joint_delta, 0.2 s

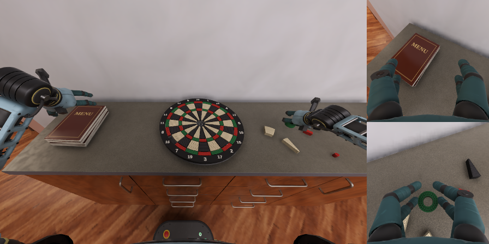R joints 96 84 -110 93 -128 42 -35, 564 -557 77, 65 -31 -70, -43 -90 0, 20, tips 19 -19 130, 19 17 129, -19 27 131, -19 -27 131. L joints 24 62 0 122 -140 98 -41, 509 434 218, 61 35 -71, 50 -87 0, 112, tips 19 66 131, 19 -66 131, -19 -66 131, -19 66 131. Torso joints 743. Base. Head 0 47. Camera 132 -1 523, 68 0 -73, 0 -100 0

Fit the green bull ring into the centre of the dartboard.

R500500520589493521488510t500496501i500506502m500495500r500505500 L501500499499500500500500 B500500500
